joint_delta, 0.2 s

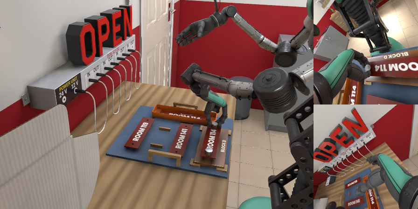R joints 19 23 1 110 48 -69 71, 557 -177 317, 29 87 -39, 86 -42 -31, 96, tips 15 -12 123, 21 106 124, 4 106 125, -13 107 122, -28 104 102. L joints 52 23 -67 71 88 -97 -112, 395 74 63, 1 0 -100, 91 42 1, 17, tips 15 -31 124, 24 -65 125, 6 -62 125, -10 -43 56, -22 -42 51. Torso joints 364. Base. Camera 360 1084 633, 23 -86 -45, -96 -26 2

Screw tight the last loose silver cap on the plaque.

R500500499501499500501500 L533457458456476431371485t500493498i500504499m500503499r500500500l500500500 B500500500
